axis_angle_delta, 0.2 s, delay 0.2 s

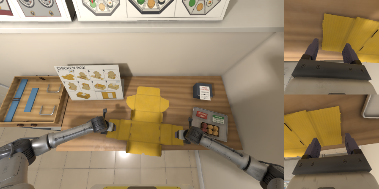R 234 -273 59, 1 7 -100, -10 -99 -7, 70. L 287 230 59, 0 -6 -100, -10 -99 6, 70. Base. Head 0 69. Camera 216 0 885, 36 0 -93, 0 -100 0

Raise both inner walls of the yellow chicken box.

right position: 0.0 0.0 -0.9; rotation: -0.67 -0.74 -0.04 0.1
left position: -0.1 -0.1 -0.8; rotation: 0.36 -0.92 0.15 0.2
base: 0.0 0.0 0.0
